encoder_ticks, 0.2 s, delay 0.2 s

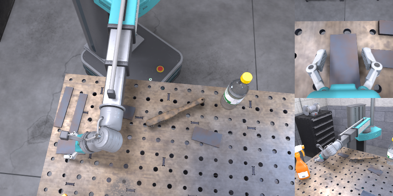R joints 54 120 120 -53 -89 -91, 351 -678 13, -63 -49 -60, -61 79 0, 60. Torso joints 531. Camera 694 -658 956, -25 29 -92, 76 65 0
2662,120,120,1447,1040,1012,60,531

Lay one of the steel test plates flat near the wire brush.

2664,120,120,1454,1042,1010,35,531
